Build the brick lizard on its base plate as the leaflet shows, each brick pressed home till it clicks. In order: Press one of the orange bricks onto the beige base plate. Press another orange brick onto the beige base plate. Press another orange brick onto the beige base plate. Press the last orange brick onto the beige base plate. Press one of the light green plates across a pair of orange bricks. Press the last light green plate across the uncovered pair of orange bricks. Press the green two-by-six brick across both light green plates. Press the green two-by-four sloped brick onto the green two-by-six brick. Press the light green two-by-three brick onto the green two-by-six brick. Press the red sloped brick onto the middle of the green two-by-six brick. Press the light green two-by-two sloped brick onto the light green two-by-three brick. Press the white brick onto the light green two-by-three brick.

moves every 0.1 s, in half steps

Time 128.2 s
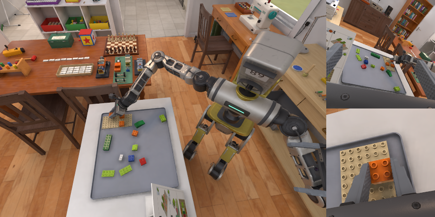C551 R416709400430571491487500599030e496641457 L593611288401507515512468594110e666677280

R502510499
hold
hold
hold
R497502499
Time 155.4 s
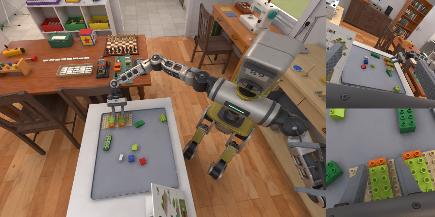C551 R433702387507571429401500490041e493643453 L593611288401507515512469594110e666677280

R470480415500508500500
R466488413500508500500
R465494411500510500500
R466500413500510500500
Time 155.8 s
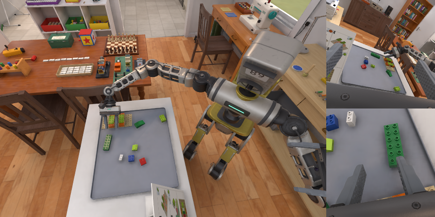C551 R425700368503571429400500496048e486645442 L593611288401507515512468594110e666677280

R467506415500510500500
R471514422500508500500
R479524447500506500500
R489532474
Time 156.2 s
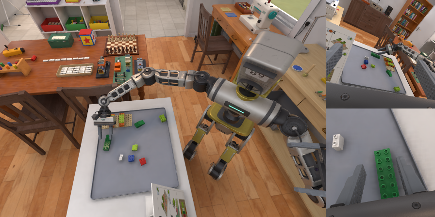C551 R420703354499571429400501501048e481648428 L593611288401507515512468594110e666677280

R496522493
R499508498
hold
hold
R500524500e501502495
